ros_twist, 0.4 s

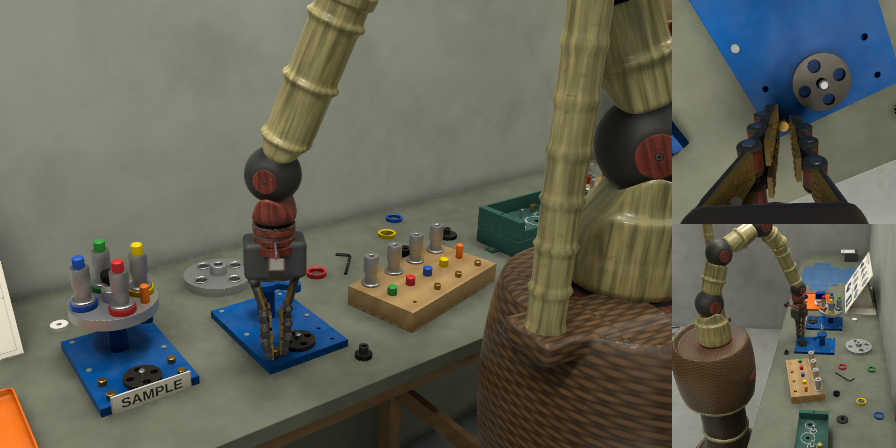R 328 397 43, 0 1 -100, -28 -96 0, 10. Base. Camera -548 717 618, 84 -40 -37, -43 -90 1

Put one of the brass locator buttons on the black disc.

twist: {linear: {x: -0.002, y: 0.001, z: -0.004}, angular: {x: 0.00, y: 0.00, z: 0.00}}
gripper: {position: 0.000}
cmd_vel: {linear: {x: 0.000, y: 0.000}, angular: {z: 0.000}}
